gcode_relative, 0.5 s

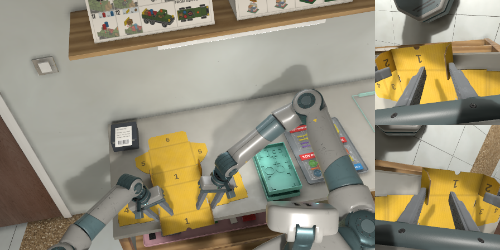R 516 39 74, 7 33 -94, 19 92 34, 52. L 550 205 74, -7 -33 -94, 19 92 -34, 52. Base. Camera -237 334 1473, 63 -21 -75, -40 -91 -7

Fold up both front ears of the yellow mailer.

T1 G91 G1 X5.4 Y28.0 Z-33.5 A-2.0 B0.3 C0.1 S19.5
T2 G91 G1 X-6.0 Y-27.7 Z-33.2 A1.7 B-0.4 C0.0 S20.0
